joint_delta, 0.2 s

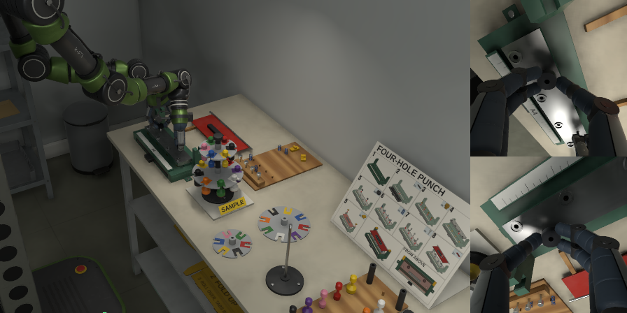R joints -23 25 51 -26 -105 -44, 530 -81 887, -1 2 -100, 40 92 1, 16, tips 0 -16 145, 12 17 147, -12 17 146. L joints -15 4 80 13 -46 160, 532 80 887, -1 -1 -100, 87 -49 0, 17, tips 0 17 145, 12 -17 146, -12 -16 146. Torso joints 812. Base. Camera -206 -1577 2038, 44 68 -58, 85 -53 2

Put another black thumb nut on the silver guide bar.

R500504487501508505485t500508497i500494498m500494498 L500502490502509497485t500492497i500508497m500506498 B500500500
